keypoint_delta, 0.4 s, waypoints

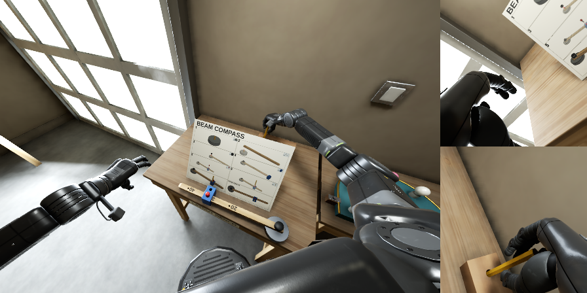R 270 545 641, -2 98 19, -28 -19 94, 20, tips 15 30 124, 24 65 125, 6 65 125, -10 41 66, -21 39 59. L -310 487 302, -7 89 44, -45 37 -82, 84, tips 15 3 124, 24 -97 126, 7 -97 125, -10 -40 66, -21 -39 60. Base. Head -15 47. Camera 656, 0 73 68, 100 0 0

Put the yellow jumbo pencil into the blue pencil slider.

R500500500497498509502501492t500504500i499496499m500494500r500499500l500500500 L500500500498502496502498504t500500500i500500500m500500500r500500500l500500500 E500500
